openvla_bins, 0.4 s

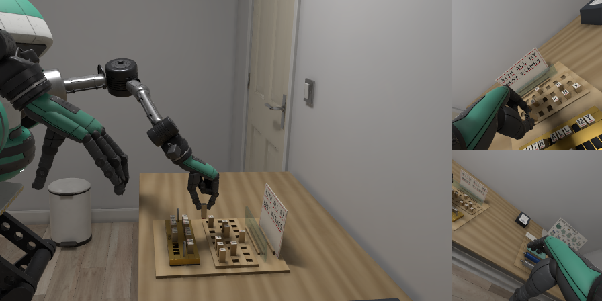R -216 47 719, -4 97 26, 99 2 11, 96, tips 15 -12 123, 21 106 124, 4 106 125, -13 107 122, -28 104 102. L -57 142 1274, -3 97 26, -98 3 -19, 2, tips 15 -34 124, 16 -58 125, 7 -44 66, -10 -40 58, -21 -40 53. Base. Camera 579, 4 -97 -26

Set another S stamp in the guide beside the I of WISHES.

128 128 128 128 128 128 255 128 128 128 128 128 128 128 128 128 128 128 128 128 128 128 85 138 87 128 128 127 0 129 128 128 128 128 128 128 127 126 127 127 127 128 127 127 128 128 128
